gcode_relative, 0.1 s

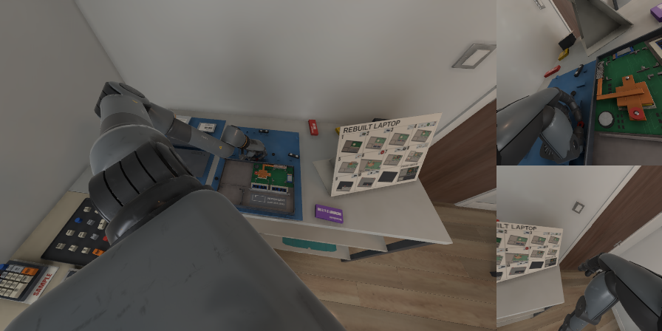R 582 -242 430, 0 0 -100, 100 0 0, 96, tips 17 -13 122, 29 106 123, 6 107 125, -18 107 121. L 473 397 4, 3 -2 -100, -95 30 -3, 1, tips 17 -33 107, 25 -57 108, 6 -44 75, -13 -40 66. Base. Head 48 55. Camera 99 53 662, 39 43 -82, 74 -68 0

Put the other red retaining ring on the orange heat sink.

T2 G91 G1 X-0.4 Y0.2 Z4.1 A0.0 B0.0 C0.0 S0.0
T2 M100 (thumb) 0.1 -1.6 0.0
